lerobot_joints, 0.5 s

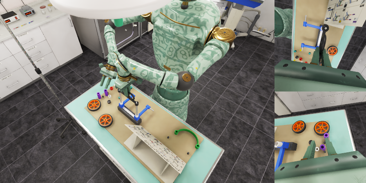R joints 55 60 -79 115 31 -58 -96, 526 -255 115, 70 13 -70, 18 -98 0, 33. L joints 85 3 -72 73 118 -133 24, 529 -4 251, 2 6 -100, 100 1 2, 9. Torso joints 299. Base. Camera 878 424 958, -44 -44 -78, -69 73 -2
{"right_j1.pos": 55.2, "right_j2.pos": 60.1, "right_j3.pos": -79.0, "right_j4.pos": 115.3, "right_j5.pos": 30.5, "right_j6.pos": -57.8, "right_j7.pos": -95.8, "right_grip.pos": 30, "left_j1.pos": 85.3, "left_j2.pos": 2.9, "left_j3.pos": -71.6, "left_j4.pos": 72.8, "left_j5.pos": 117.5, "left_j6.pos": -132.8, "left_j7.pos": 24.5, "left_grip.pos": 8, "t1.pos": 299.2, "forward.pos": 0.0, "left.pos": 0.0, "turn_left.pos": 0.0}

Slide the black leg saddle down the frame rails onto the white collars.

{"right_j1.pos": 55.2, "right_j2.pos": 60.1, "right_j3.pos": -79.0, "right_j4.pos": 115.3, "right_j5.pos": 30.5, "right_j6.pos": -57.8, "right_j7.pos": -95.8, "right_grip.pos": 30, "left_j1.pos": 75.8, "left_j2.pos": 1.6, "left_j3.pos": -71.4, "left_j4.pos": 68.7, "left_j5.pos": 102.3, "left_j6.pos": -124.0, "left_j7.pos": 15.1, "left_grip.pos": 0, "t1.pos": 299.2, "forward.pos": 0.0, "left.pos": 0.0, "turn_left.pos": 0.0}
